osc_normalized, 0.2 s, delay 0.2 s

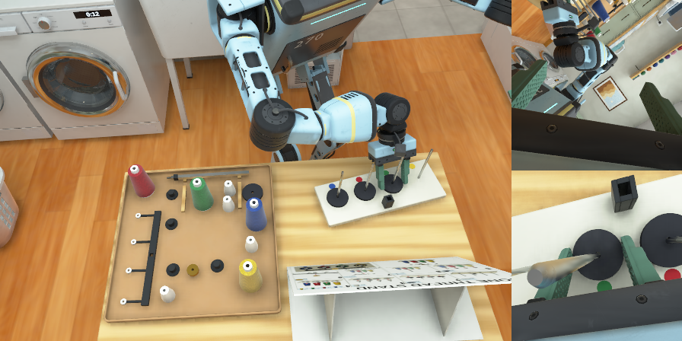R 552 -40 34, 49 -11 -87, -21 -98 0, 56. L 616 184 317, -27 -89 -38, 50 -46 73, 110. Base. Camera 954 -587 1008, -52 20 -83, 44 89 -6

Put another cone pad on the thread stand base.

[0.000, 0.000, -0.002, 0.000, 0.001, -0.006, -0.23, 0.000, 0.000, 0.000, 0.000, 0.000, 0.000, -1.00, 0.000, 0.000, 0.000]
